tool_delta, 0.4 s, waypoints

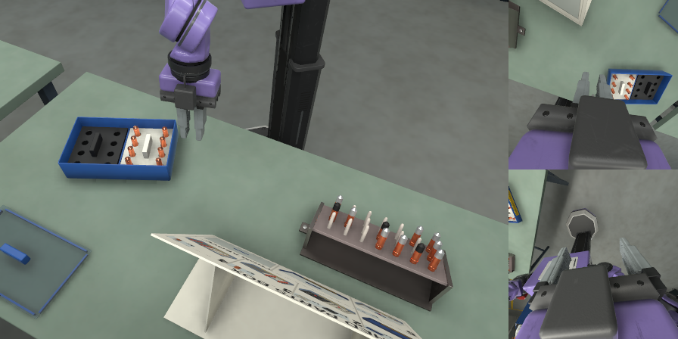R -327 146 1238, 0 100 0, -26 0 97, 94. L -98 511 488, -5 99 -14, -99 -3 14, 18. Base. Camera 1587, 3 79 61, 100 -4 0

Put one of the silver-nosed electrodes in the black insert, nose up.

R500500500 L533337483498513510500 B500500500
